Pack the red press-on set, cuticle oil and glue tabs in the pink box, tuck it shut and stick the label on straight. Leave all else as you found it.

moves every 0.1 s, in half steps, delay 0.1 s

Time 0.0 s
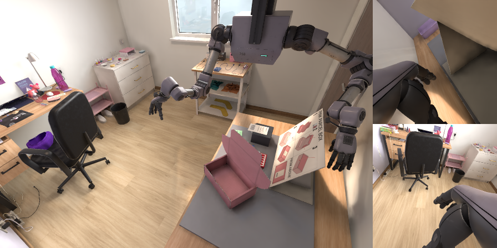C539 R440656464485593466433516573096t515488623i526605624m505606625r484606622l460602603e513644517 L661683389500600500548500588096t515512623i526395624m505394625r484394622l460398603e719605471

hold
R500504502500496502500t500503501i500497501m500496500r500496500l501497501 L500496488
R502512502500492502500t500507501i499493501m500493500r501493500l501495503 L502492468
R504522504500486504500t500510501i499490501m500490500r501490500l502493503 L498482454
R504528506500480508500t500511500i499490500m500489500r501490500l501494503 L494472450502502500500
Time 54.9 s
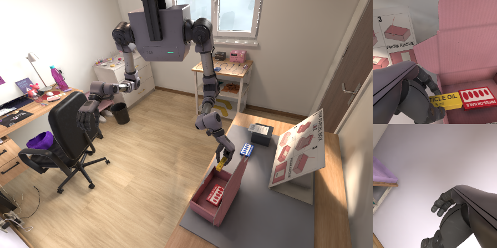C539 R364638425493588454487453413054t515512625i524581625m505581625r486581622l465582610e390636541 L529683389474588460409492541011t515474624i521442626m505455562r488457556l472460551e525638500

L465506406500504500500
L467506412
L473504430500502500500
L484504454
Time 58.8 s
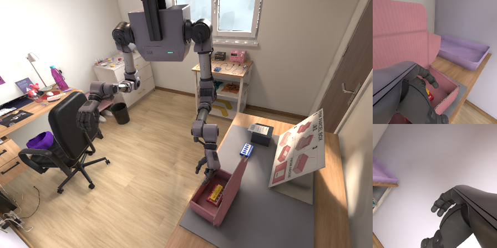C539 R364638425493588454487453413054t515512625i524581625m505581625r486581622l465582610e390636541 L501682371447580472452498588035t515488624i524419625m505456574r489460566l473462559e520639488

hold
hold
hold
L500500500
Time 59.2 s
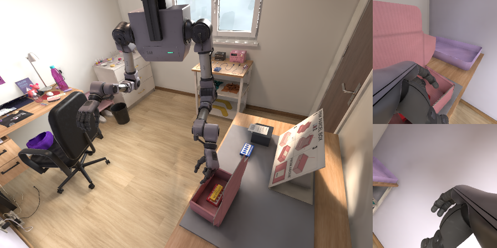C539 R364638425493588454487453413054t515512625i524581625m505581625r486581622l465582610e390636541 L500682372445579473456500590035t515488624i524419625m505456574r489460566l473462559e520639489

hold
B500499502
B502496508
L500500500 B504491516
B506486525
B508481533
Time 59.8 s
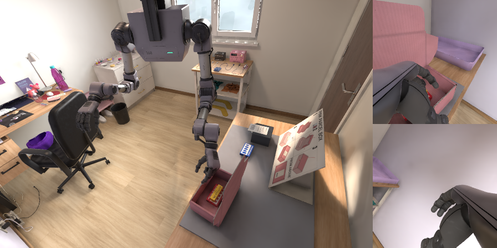C539 R365638422494588454489453412054t515512625i524581625m505581625r486581622l465582610e387636539 L501682372446579472454500589035t515488624i524419625m505456574r489460566l473462559e519639490

B510478541
B513474548
B515470556
B516468560
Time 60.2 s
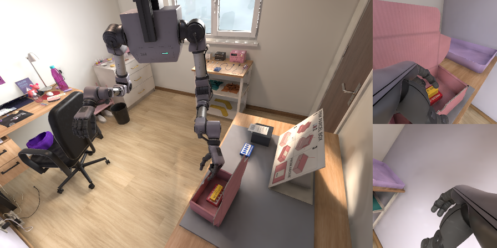C539 R367639409499588453500453412054t515512625i524581625m505581625r486581622l465582610e375636528 L509682376449579466444500583035t515488624i524419625m505456574r489460566l473462559e512639494

B517465565
B519462571
B520460576
B521458579
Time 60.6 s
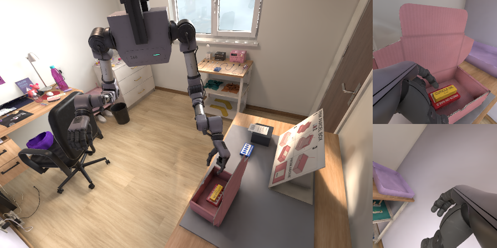C539 R374638388508588454517453413054t515512625i524581625m505581625r486581622l465582610e359636506 L519682384457579456429500570035t515488624i524419625m505456574r489460566l473462559e500639501

B522458579
B523456583
B523456584
B522457582
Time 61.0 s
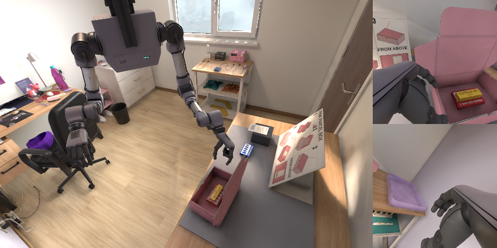C539 R388638365519588457537453420054t515512625i524581625m505581625r486581622l465582610e345636476 L530682396469579447414499551035t515488624i524419625m505456574r489460566l473462559e483639504

B522457581
B522458579
B520461574
B519463570
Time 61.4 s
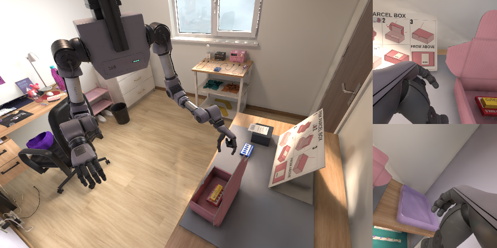C539 R408638345529588463556453431054t515512625i524581625m505581625r486581622l465582610e339636443 L538682410482579441404499528035t515488624i524419625m505456574r489460566l473462559e466639504

B517464567
B516467561
B514471554
B512474548
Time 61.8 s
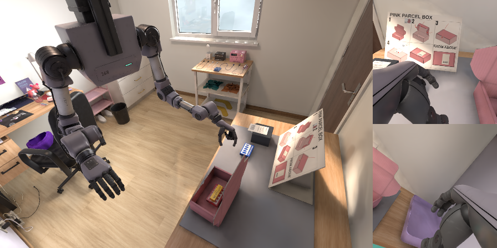C539 R427638334536588470569453444054t515512625i524581625m505581625r486581622l465582610e340636416 L542682423495579439400499508035t515488624i524419625m505456574r489460566l473462559e452639501

B510478541
B508482533
B506487524
B504492515
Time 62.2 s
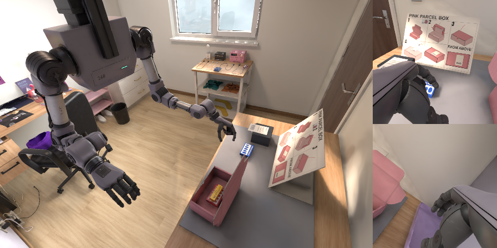C539 R440638328539588475575453453054t515512625i524581625m505581625r486581622l465582610e343636398 L543682432502579439400500495035t515488624i524419625m505456574r489460566l473462559e444639497

B502496507
hold
hold
hold
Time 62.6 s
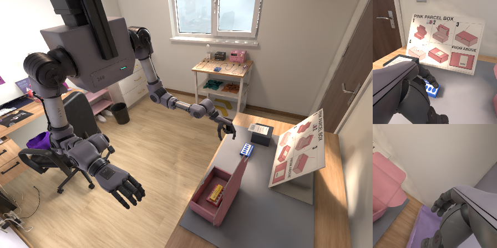C539 R443638327540588476576453455054t515512625i524581625m505581625r486581622l465582610e345636394 L543682434504579439400500493035t515488624i524419625m505456574r489460566l473462559e442639496

hold
R516512506504498496500 L508498482498508498500
R534528514508496490500 L516494462496516496500
R552540520510496484500 L527488446496524494500
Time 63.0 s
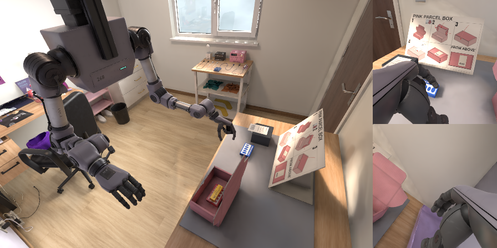C539 R444639328541588477576453455054t515512625i524581625m505581625r486581622l465582610e346636396 L543682432503579438400500495035t515488624i524419625m505456574r489460566l473462559e443638495

R562550525512496480500 L531488432496532494500
R568556527514494478500 L535488426494534494500
R570558527516492478500 L537486424492534494500
R570560529516492478500 L537486422492536492500
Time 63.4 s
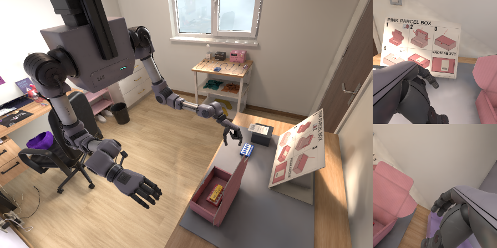C539 R458650333554583486571447454054t515512625i524581625m505581625r486581622l465582610e356638404 L549680418493576436401505516035t515488624i524419625m505456574r489460566l473462559e455636488

R572558529516494478500 L539486424494536492500
R572558529516494478500 L539488428494534494500
R570556527516494478500 L537488432494530494500
R570558529516494478500 L529490446496524494500
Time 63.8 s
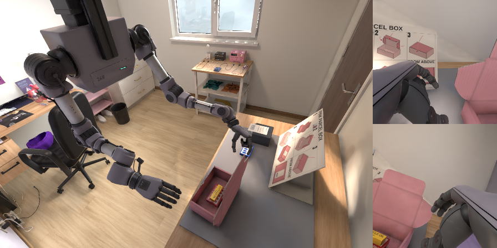C539 R474662340567574499564441450054t515512625i524581625m505581625r486581622l465582610e367639407 L557677401480574435409511541035t515488624i524419625m505456574r489460566l473462559e473628477

R570558529516494478500 L520492464496518496500
R568558527514494478500 L510496482498510498500
R560552523512494482500
R546542518512494486500
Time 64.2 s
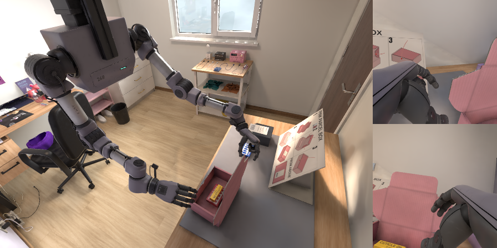C539 R490674347578562509556437446054t515512625i524581625m505581625r486581622l465582610e376639401 L561675393474572436416516552035t515488624i524419625m505456574r489460566l473462559e485617469

R536530514510496488500
R520514506
hold
R498502500500498500500
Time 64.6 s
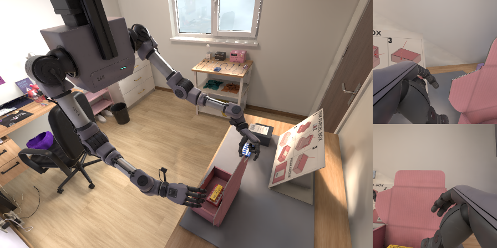C539 R499680351583554515552436443054t515512625i524581625m505581625r486581622l465582610e382637393 L561675392474573436416516552035t515488624i524419625m505456574r489460566l473462559e485617468

hold
hold
R502522500 L496504488
R502544500 L492510476
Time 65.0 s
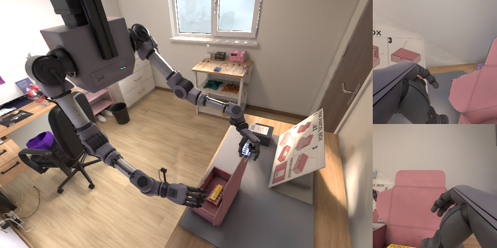C539 R498680351583554515552436444054t515512625i524581625m505581625r486581622l465582610e382637393 L561675393474573436416515552035t515488624i524419625m505456574r489460566l473462559e485617468

R500546498 L484510470
R498538498 L480508476
R498524500 L482506486
R496514500
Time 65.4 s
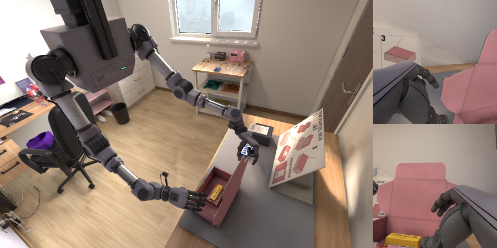C539 R499689350583553515552436444050t517516625i524581625m505581625r486581622l465582610e386636386 L558677387473573437416515553035t515488624i524419625m505456574r489460566l473462559e484617465

Rt495493499
Rt494491499
R496508504t493490499
Rt492488500
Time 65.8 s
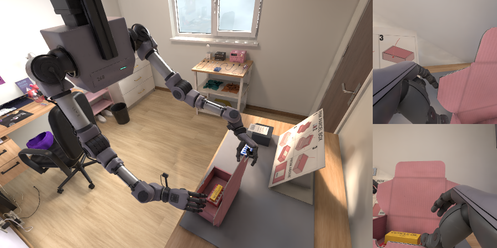C539 R499689350583554516552436443047t519519624i524581625m505581625r486581622l465582610e387635386 L557677387474573436416516552035t515488624i524419625m505456574r489460566l473462559e483617465

Rt492487500
Rt491486500 L498502502
Rt490486499
Rt490485499
Rt489485499
Rt489484499
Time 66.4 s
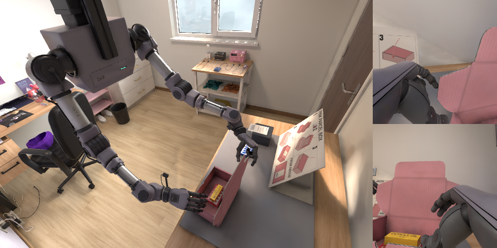C539 R499689350583554516552436443049t518517624i524581625m505581625r486581622l465582610e387635386 L557678387474573436416516552035t515488624i524419625m505456574r489460566l473462559e483617465

Rt489484498 L492502498
Rt488484498 L480506492
Rt488484498 L466508500
Rt488484498 L454504522
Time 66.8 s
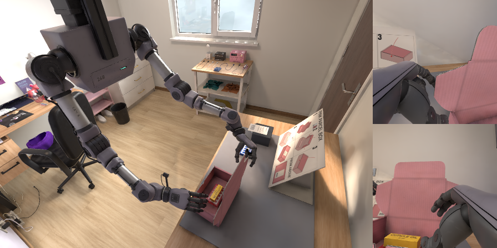C539 R500688350583554516552437443052t517514624i524581625m505581625r486581622l465582610e387635386 L555678386474573436416516552035t515488624i524419625m505456574r489460566l473462559e481618465

L440504535500500498500
Rt487484497 L430506529498500496500
L426512509496498492500i500502500
L424516485494496488500
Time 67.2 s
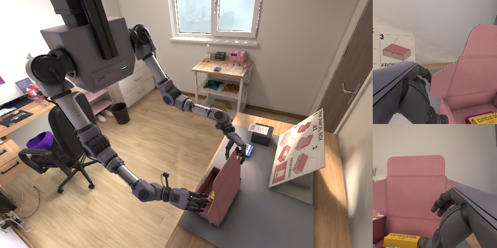C539 R500688350583554516552437443053t516513624i524581625m505581625r486581622l465582610e387636386 L543679391476573436416518552037t515488624i524416625m505456574r489460566l473462559e467629472

Rt487485497 L428518461492496484500i499505500
L443518443492494480500
L465518434492494480500i499505500
Rt487485497 L483518430490496480500i500503500
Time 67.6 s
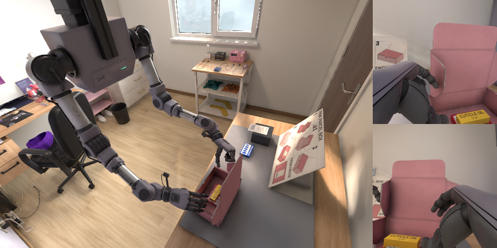C539 R500688350583554516552437443052t516514624i524581625m505581625r486581622l465582610e387636386 L531682382489572431417532546035t515488624i523420625m505456574r489460566l473462559e452634470

Rt487486497 L505514436488496478500i500501501
Rt487487497 L517512444490496480500i500499501
Rt487488497 L526510456494496486500
Rt488488497 L528504466496498492500i500497500
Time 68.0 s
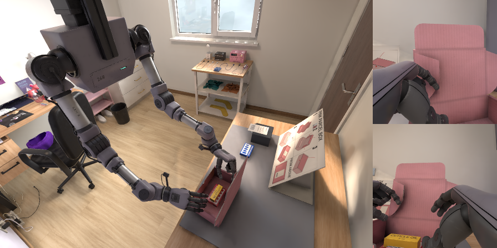C539 R500688350583554516552437442050t516515623i524581625m505581625r486581622l465582610e387636386 L533685369501567426422547541033t515488624i523423626m505456574r489460566l473462559e456630462

L522502480i500497500
L512500490i500495500
Rt488486498 L502500498500500500500i500494500
Li501493500
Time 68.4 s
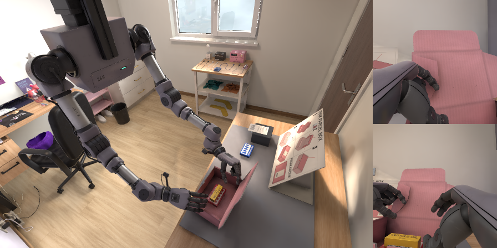C539 R500688350583554516552437443048t516518622i524581625m505581625r486581622l465582610e387636386 L537685365504566425423549540032t515488624i523424626m505456574r489460566l473462559e467624459

R490508506 L484498510498502498500i501492500
R490494506 L460494528496504494500i501492500
R488482504 L436494549494506490500i500493500
R490472500t493490499 L425490561490506486500
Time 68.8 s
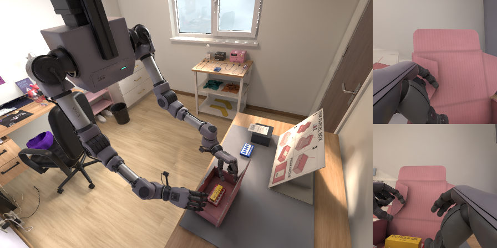C539 R500687350583554516552437443053t509513621i524581625m505581625r486581622l465582610e386636388 L532684369504564424425553540036t515488624i524418626m505456574r489460566l473462559e461629462

R494468492t498493499 L439486565486500486500
R496472480502500502500t506502502 L463486560482492488500i500502500
R492480458504498506500t509507503 L482488544484490492500i499504500
R485488438508496510500t509508503 L494494522
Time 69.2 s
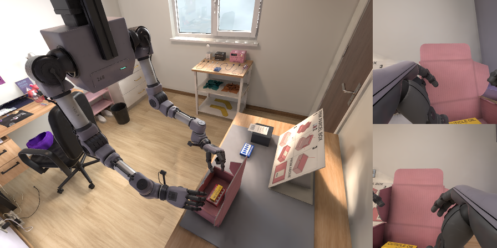C539 R498681347582555517554438443060t508506621i524581625m505581625r486581622l465582610e383637391 L521681381512556418430563533037t515488624i524416626m505456574r489460566l473462559e445637476

R481490416510496514500t505505502
R479490406512496516500 Li500501500
R481490402514496518500
R489490402514494520500
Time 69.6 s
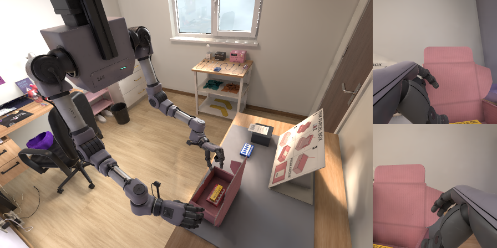C539 R493679329575562525562449440054t515512624i524581625m505581625r486581622l465582610e383635381 L521681383513554417430564531035t515488624i524419626m505456574r489460566l473462559e444637480

R503490412516494522500
R517488432516494524500
R530490456516494524500
R542492472516494522500
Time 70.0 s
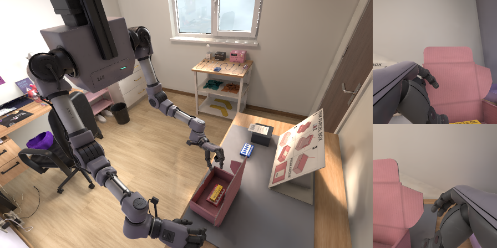C539 R494677313563569536572467438054t515512624i524581625m505581625r486581622l465582610e391628366 L521681383513554417430564531035t515488624i524419626m505456574r489460566l473462559e444637480

R544492482514494520500
R536492488510496516500
R522496494506498512500
R510498498
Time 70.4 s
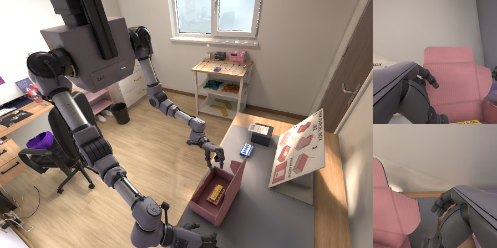C539 R502676310552572546577483439054t515512624i524581625m505581625r486581622l465582610e406616358 L521681383513554417430564531035t515488624i524419626m505456574r489460566l473462559e444637480

R502500500
R500500500
hold
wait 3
L502500498
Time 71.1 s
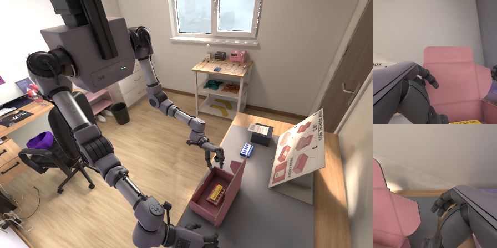C539 R503676310551573546577484439054t515512624i524581625m505581625r486581622l465582610e408614357 L521681383513554417430564531035t515488624i524419626m505456574r489460566l473462559e444637480

hold
hold
hold
R508504506 L498522498
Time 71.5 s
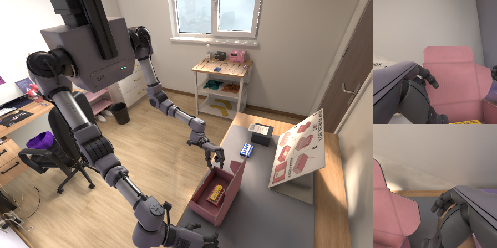C539 R503676310551573546577484439054t515512624i524581625m505581625r486581622l465582610e408614357 L521681383513554417430564531035t515488624i524419626m505456574r489460566l473462559e444637480

R518508514 L498542496
R520508524 L502544500
R516508528 L502538500
R508508520 L500524502
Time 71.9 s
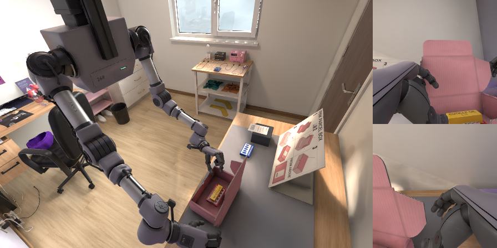C539 R506677313551573546577484439054t515512624i524581625m505581625r486581622l465582610e411613358 L521688382513554417430565530032t516485624i524419626m505456574r489460566l473462559e450636479

R502502506 Lt498505500
Lt495508500
L494510502t494510500
Lt493512500
